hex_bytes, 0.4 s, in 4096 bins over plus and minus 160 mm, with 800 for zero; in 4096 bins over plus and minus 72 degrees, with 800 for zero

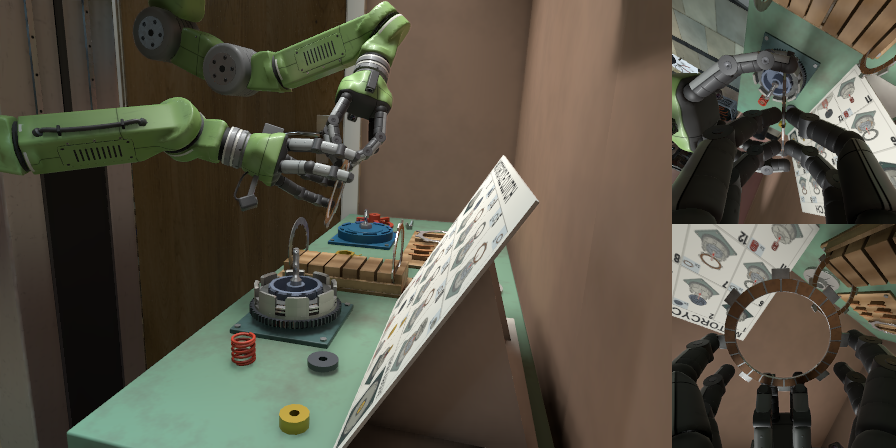R 5 103 744, 96 29 6, -19 45 87, 118, tips 18 -68 147, 18 66 147, -18 61 148, -18 -62 149. L 20 68 762, -24 84 -49, 95 31 6, 2, tips 18 8 147, 18 -10 147, -18 -10 146, -18 8 147. Base. Camera 306, 1 23 97, 100 -2 0

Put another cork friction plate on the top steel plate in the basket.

8AD7DD7EB7CC8818092E48007F480280080D7F780080F8008007F48018B77D173A7E284C864E8E8008368008007D78008007D27FF800841800800800800
